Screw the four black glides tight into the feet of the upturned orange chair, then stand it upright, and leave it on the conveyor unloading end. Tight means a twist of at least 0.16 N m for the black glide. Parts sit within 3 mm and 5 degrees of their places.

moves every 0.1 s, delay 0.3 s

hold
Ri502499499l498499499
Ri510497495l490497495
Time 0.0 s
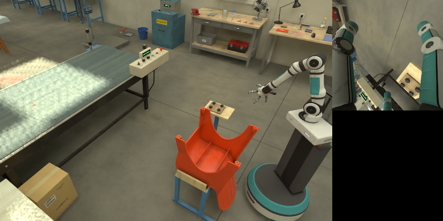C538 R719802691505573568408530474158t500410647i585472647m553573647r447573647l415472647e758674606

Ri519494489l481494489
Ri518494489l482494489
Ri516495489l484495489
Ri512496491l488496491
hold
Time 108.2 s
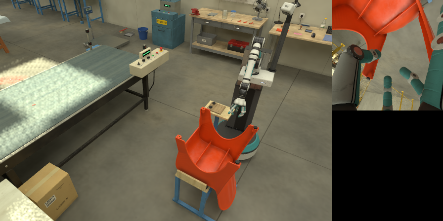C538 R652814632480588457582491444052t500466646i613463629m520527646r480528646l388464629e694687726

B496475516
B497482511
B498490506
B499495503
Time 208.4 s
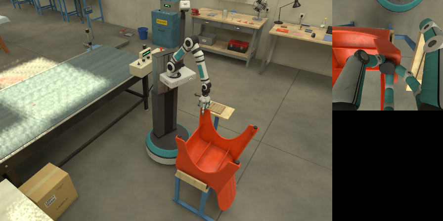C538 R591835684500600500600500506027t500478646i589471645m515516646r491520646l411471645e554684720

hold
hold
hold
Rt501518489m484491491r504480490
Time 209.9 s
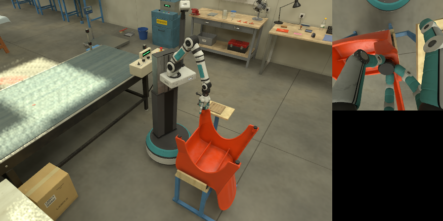C538 R591835684500600500599500483027t500478645i589471645m514515645r491521646l411471645e555685720

Rt501514493m491494495r504482491
R498499498t500505498m496499499r501493498
R498499497500501499500t500499500m501500500r500500501
R498499498m500501500r499500500
Rr498500499
Rt500500499m498501499r498500499
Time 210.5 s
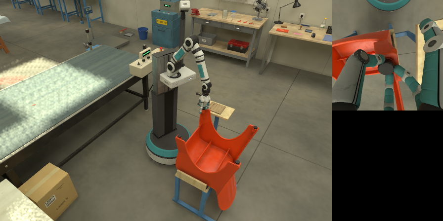C538 R591835684500600500599500484028t500477646i589471645m514515646r491521647l411471645e554684720

Rt500497499i502500499m500503499r497502499l498500499
Rt500492500i509497496m502508499r493505500l491497495
Rt500489501i513496493m505512500r491506500l487496492
Rt500493501i513496492m505509501r493504501l487496492
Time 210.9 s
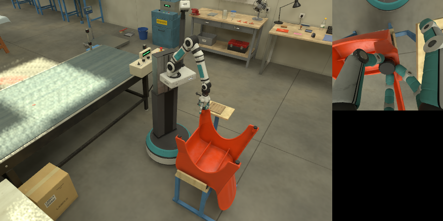C538 R591835684500600500599500483032t500476646i589471645m516516646r490523647l411471645e554684720

Ri512496491m503505501l489496492
Ri511496491m501501501r499500500l491497494
Rl493497494
Ri505498496l495498495
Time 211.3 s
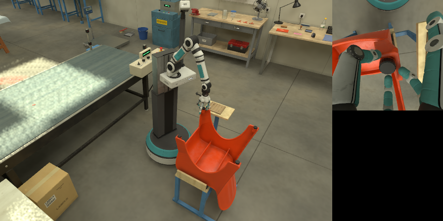C538 R591835683500600500599500483050t500466646i601467639m519527646r481527646l399467638e554684720

R498497500
R498488500l496499496
R498479499499501500500l496499496
R498474493497503498500
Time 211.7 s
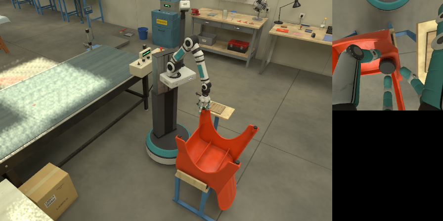C538 R591835684500600500599500483052t500466646i612463629m520528647r481527646l391464633e554684720

R497475484496505496500
R495484475493508493500
R493494468491510491500
R491497466490510491500
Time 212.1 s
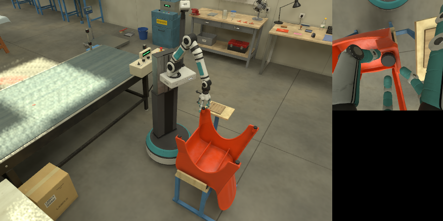C538 R591826681502600497598497480052t500466646i613463629m520528647r481527646l391465633e548680725

R489496465489511491500
R487494466489511491500
R486493466489511491500
R484491467488510491500
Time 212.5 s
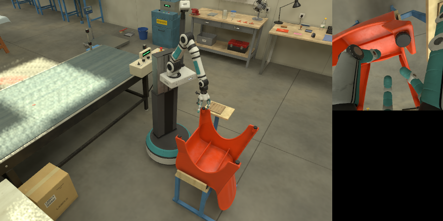C538 R588823667513598483593482468052t500466646i613463629m520528647r481527646l392465633e543679724

R482490467488510491500
R480489468488511492500
R478488468488511492500
R476487470489510493500
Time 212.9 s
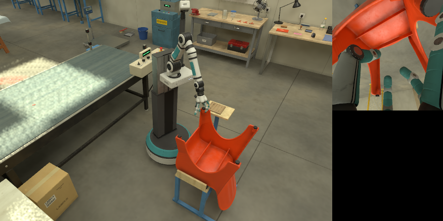C538 R584821654521592467585466459052t500466646i613463629m520528647r481527646l392465633e540678722

R476487474489509493500
R479488478490508494500
R483490483492506495500
R490494491496504498500
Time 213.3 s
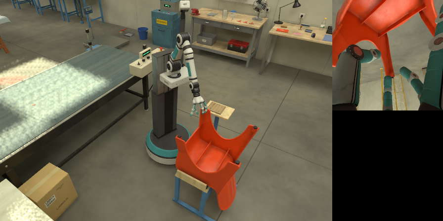C538 R575815638525581447571448454052t500466646i613463629m520528647r481527646l392465633e535678721

hold
R500499501499500500500
R499499501
hold
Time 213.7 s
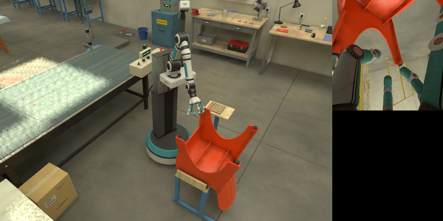C538 R569811632525574438565440453052t500466646i613463629m520528647r481527646l392465633e534678720

hold
hold
hold
R500499501
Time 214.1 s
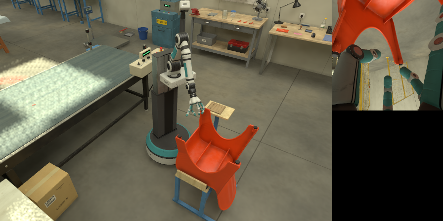C538 R569811632525574437565439454052t500466646i613463629m520528647r481527646l392465633e534678720

R500500502
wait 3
B500502499
B499507496
B497514491
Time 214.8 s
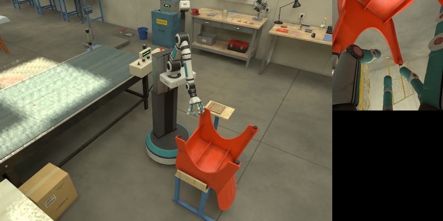C538 R569812632525574437565439454052t500466646i613463629m520528647r481527646l392465633e534678720

B496521487
B495528483
B494535478
B494541474
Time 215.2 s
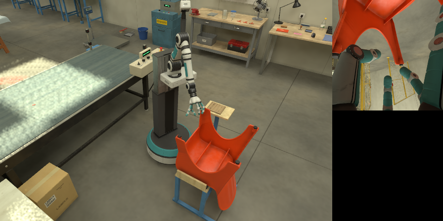C538 R569812634524574437564439452052t500466646i613463629m520528647r481527646l392465633e536678723

B493546471
B492550468
B492554466
B491558464
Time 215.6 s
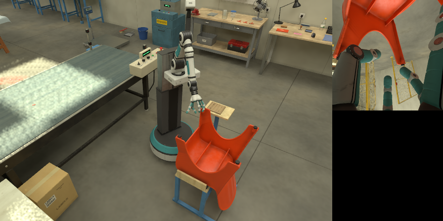C538 R572812642519574435560439448052t500466646i613463629m520528647r481527646l392465633e545678734

B491560462
B491560462
B491560462
B491560462
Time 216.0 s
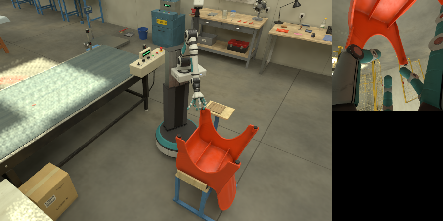C538 R576812654512574434554439442052t500466646i613463629m520528647r481527646l392465633e560678747

B491559463
B492556465
B492552467
B492548470
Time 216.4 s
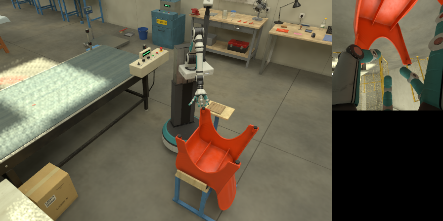C538 R581812664505574433548439437052t500466646i613463629m520528647r481527646l392465633e572678757

B493543473
B494537476
B495531480
B496524484
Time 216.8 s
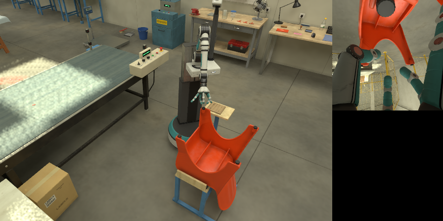C538 R588812674498574433541439432052t500466646i613463629m520528647r481527646l392465633e591678768

B497517489
B498510494
B500505497
B501507496
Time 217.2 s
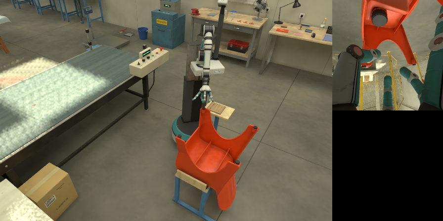C538 R591812678494574433538439430052t500466646i613463629m520528647r481527646l392465633e598678772

B503514491
B504523486
B506532481
B508540475
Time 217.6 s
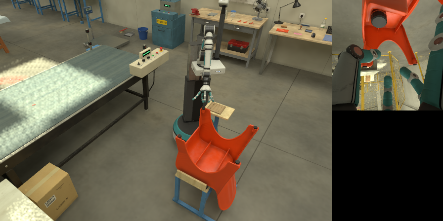C538 R591812678493574433536439429052t500466646i613463629m520528647r481527646l392465633e601678772

B510547471
B511553467
B512559464
B513563461
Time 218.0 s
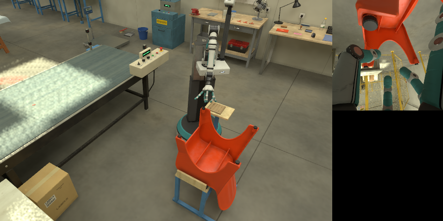C538 R597812678489574434532439427052t500466646i613463629m520528647r481527646l392465633e610678772

B514566459
B514568457
B514569457
B515569457
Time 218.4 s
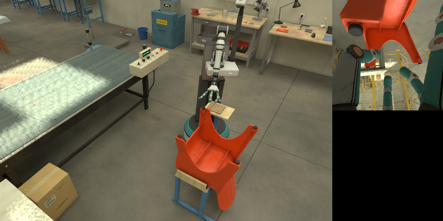C538 R609812677481574435523439424052t500466646i613463629m520528647r481527646l392465633e635678768

B515567458
B514565459
B513562461
B512557464
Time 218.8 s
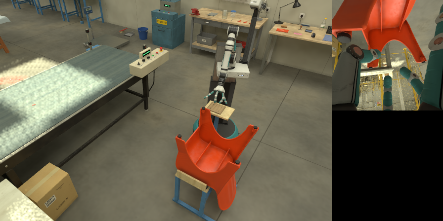C538 R620812675473574438513439422052t500466646i613463629m520528647r481527646l392465633e658678762

B510552468
B509546472
B507538476
B506530481
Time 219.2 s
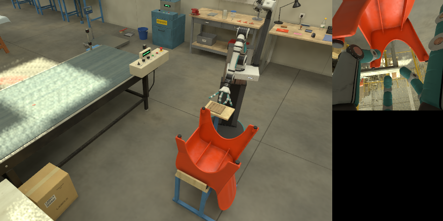C538 R629812672466574442504439421052t500466646i613463629m520528647r481527646l392465633e676678754

R498499502 B504522486
B503514491
hold
B500505497
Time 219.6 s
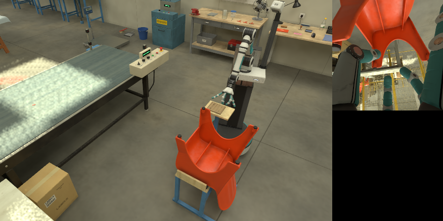C538 R634812670463574444499439421052t500466646i613463629m520528647r481527646l392465633e684678750

B501511493
B502519488
B503527484
B504535479
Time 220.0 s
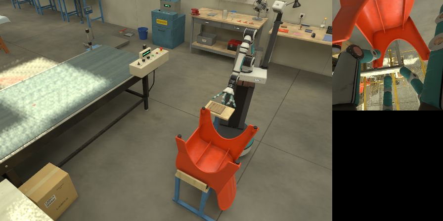C538 R634812670462574444498439421052t500466646i613463629m520528647r481527646l392465633e687678749

B506541475
B506547471
B507553468
B508558464
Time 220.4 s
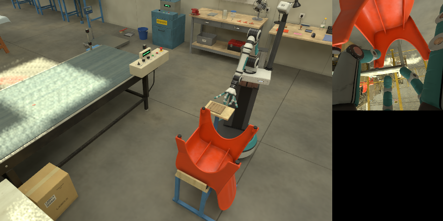C538 R640811668459574447493439421052t500466646i613463629m520528647r481527646l392465633e698678743

B509562462
B509565460
B510568458
B511570456
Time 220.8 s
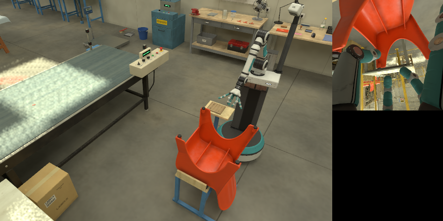C538 R649812665453574451485439422052t500466646i613463629m520528647r481527646l392465633e715678733

B511571456
B510571456
B510571456
B510570457
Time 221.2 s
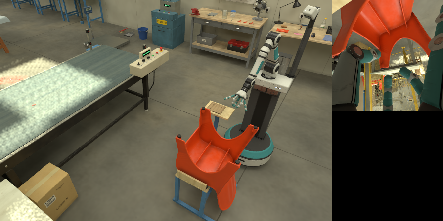C538 R658811660448574457476439424052t500466646i613463629m520528647r481527646l392465633e728678722

B510567459
B509563461
B508560463
B508555465
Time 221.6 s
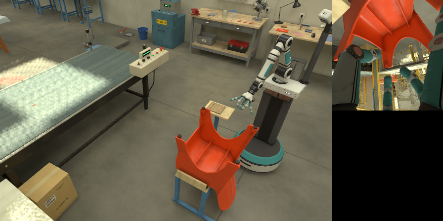C538 R669811652442574465465439428052t500466646i613463629m520528647r481527646l392465633e749678701

B507550469
B506544473
B505538477
B504531481
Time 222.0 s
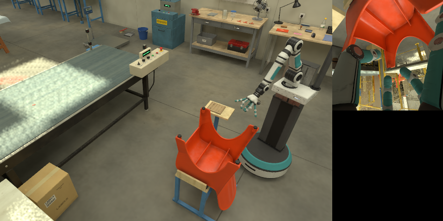C538 R675812645439574471458439432052t500466646i613463629m520528647r481527646l392465633e761678686

B502523485
B501515490
B501508495
B501504498
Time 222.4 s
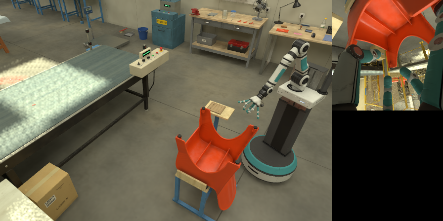C538 R679812641437574475454439435052t500466646i613463629m520528647r481527646l392465633e767678677

B500507496
B501514491
B501523486
B502530482
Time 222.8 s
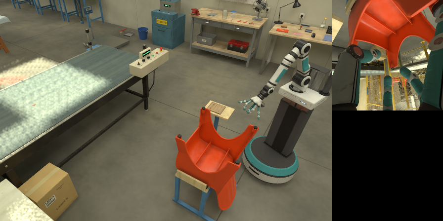C538 R679812641437574476453439436052t500466646i613463629m520528647r481527646l392465633e768678675

B502536478
B503542475
B504548471
B504553467
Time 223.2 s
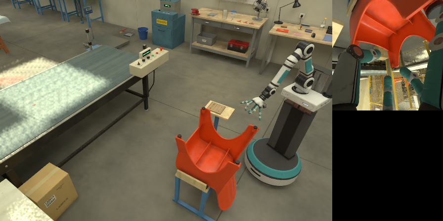C538 R683812638436574479450439438052t500466646i613463629m520528647r481527646l392465633e773678667

B504558464
B505562462
B506565460
B506567459
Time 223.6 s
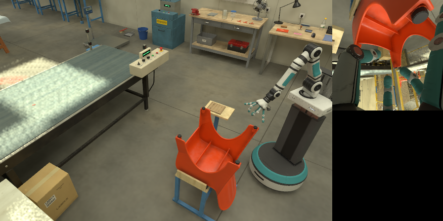C538 R689812631434574485444439444052t500466646i613463629m520528647r481527646l392465633e782678652

B506569458
B506570457
B506570457
B506569458
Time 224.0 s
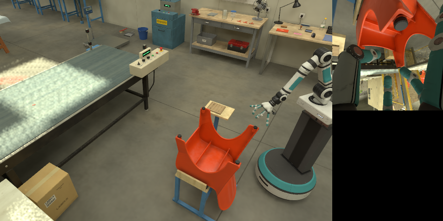C538 R696812622433574494438439451052t500466646i613463629m520528647r481527646l392465633e790678631

B505568459
B505565460
B505562462
B505558464
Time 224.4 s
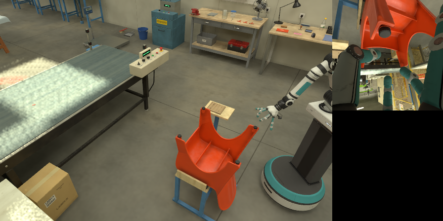C538 R702812611433574502432439459052t500466646i613463629m520528647r481527646l392465633e797678608

B504554467
B504549470
B503543473
B503537477
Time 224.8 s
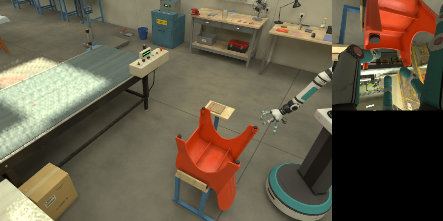C538 R705812602433574510428439467052t500466646i613463629m520528647r481527646l392465633e799678589

B502530482
B501523486
B501516490
B500508495
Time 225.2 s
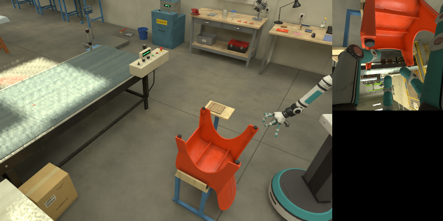C538 R707812595434574514426439472052t500466646i613463629m520528647r481527646l392465633e800678576

B500504498
B500506496
B501514491
B501522487
